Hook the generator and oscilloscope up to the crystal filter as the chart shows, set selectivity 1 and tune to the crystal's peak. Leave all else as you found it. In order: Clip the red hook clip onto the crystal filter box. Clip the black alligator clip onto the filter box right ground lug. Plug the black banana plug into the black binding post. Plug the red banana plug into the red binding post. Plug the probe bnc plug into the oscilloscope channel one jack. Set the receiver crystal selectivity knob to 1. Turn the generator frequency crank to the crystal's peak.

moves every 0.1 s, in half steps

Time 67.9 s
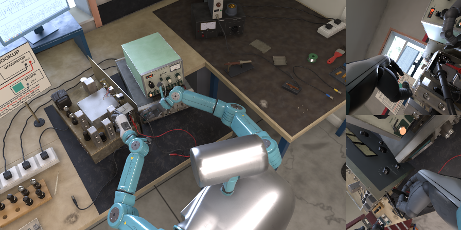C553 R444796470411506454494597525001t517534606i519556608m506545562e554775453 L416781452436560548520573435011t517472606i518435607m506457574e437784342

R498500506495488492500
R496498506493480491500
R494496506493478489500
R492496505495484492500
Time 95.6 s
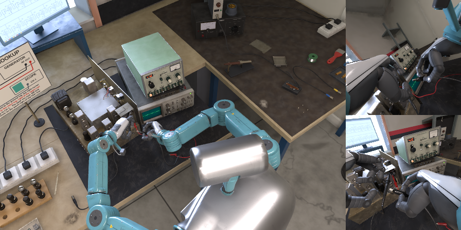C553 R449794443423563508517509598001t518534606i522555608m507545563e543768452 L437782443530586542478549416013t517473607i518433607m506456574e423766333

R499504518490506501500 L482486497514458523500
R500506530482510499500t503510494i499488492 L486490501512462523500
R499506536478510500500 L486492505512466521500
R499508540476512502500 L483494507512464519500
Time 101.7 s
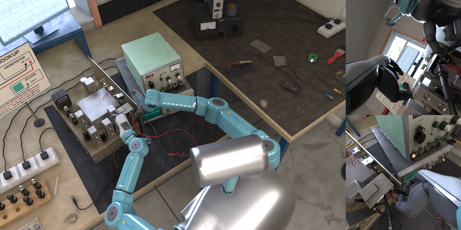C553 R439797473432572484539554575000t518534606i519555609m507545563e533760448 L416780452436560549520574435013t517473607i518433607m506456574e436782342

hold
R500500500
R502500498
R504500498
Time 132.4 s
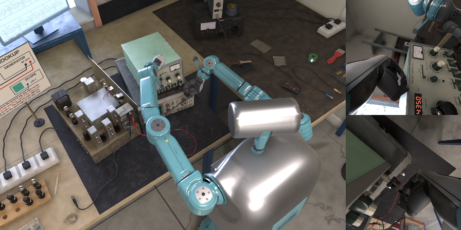C553 R497798508413526459530596498000t517539605i519556608m506545563e584777479 L464762523472579555445534424000t516460605i520449608m506457569e473738409

hold
hold
R498500504498502498500
R496502506
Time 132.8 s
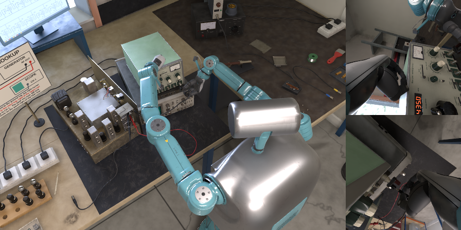C553 R497798508412526460530595497000t517539605i519556608m506545563e584777479 L464762523472579555445534424000t516460605i520449608m506457569e473738409

R495502508498502498500
R495502510
hold
hold
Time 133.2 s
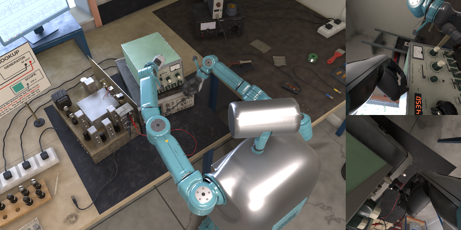C553 R496799509412526461530595496000t516539605i519556608m506545563e582776479 L464762523472579555444534424000t516460605i520449608m506457569e473738409

hold
R499502508
R497502512
hold
hold
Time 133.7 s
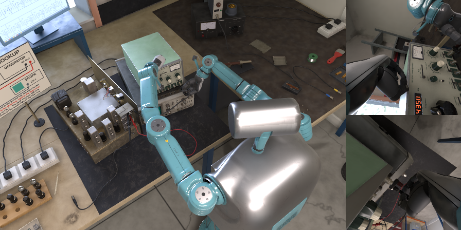C553 R496799510412526461530595496000t516539605i519556608m506545563e581775479 L464762523472578555444534424000t516459605i520449608m506457569e473738409

hold
R497500510
R497500512
Li500501499
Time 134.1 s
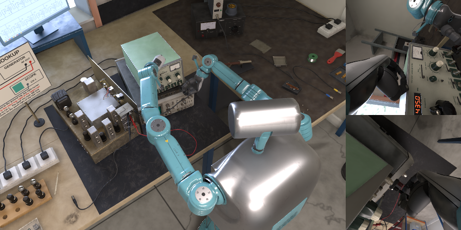C553 R496799510412526461530595496000t516539605i519556608m506545563e581774479 L464762523472579555444534424000t516459605i520449608m506457569e473738409

R497500508 Lt501501500
R497500508
hold
Lt502500500
R497500510
R495500512
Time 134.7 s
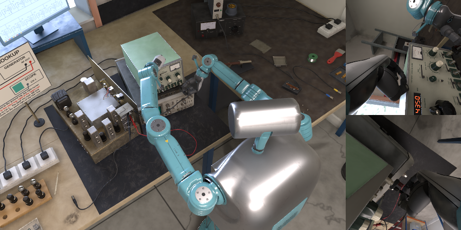C553 R496799511412526461530595496000t516539605i519556608m506545563e581774479 L464762523472578555444534424000t516460605i519448607m506457569e473738409

R495500512
hold
Lt501500500
Li500502499
hold
R498500504
R498500502
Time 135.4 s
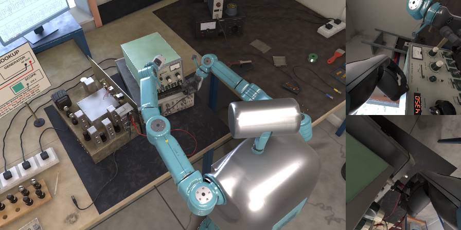C553 R495799511412526461530595496000t516539605i519556608m506545563e580773479 L464762523472579555444534424000t517460605i519449607m506457569e473738409

R500500500
R500500498
hold
hold
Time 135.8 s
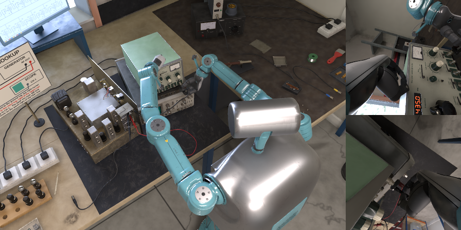C553 R495799511412526461530595496000t516539605i519556608m506545563e581774479 L464762523472579555445534424000t517460605i519449607m506457569e473738409

Rt503513493i503487492 Lt501499500
R500502500500500500500t501505498i501495498
Rt500499500i500501500
Rt500499500
Rt500498499i500502499
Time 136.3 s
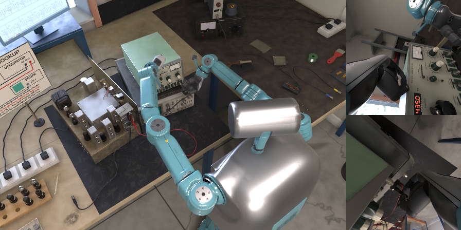C553 R495799511412526461530595496000t517537606i519557608m506545563e581774479 L464762523472579555445534424000t517460605i519449607m506457569e473738409

R498500502t500498500i500502499
Rt500494501i499506500m500499502
Rt500491500i499509500m500499505
Rt500492500m500500506
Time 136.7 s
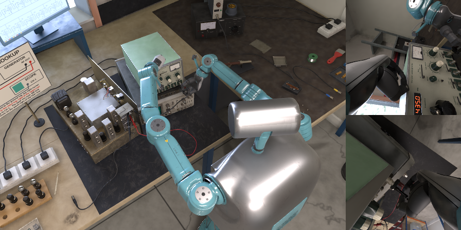C553 R495798511412526461530595496004t517533606i518562608m506545564e581774479 L464762523472579555445534424000t517460605i519449607m506457569e473738409

R502502504m500500506
R509500507t501498501m500500506
R519496511m500499505
R531492514
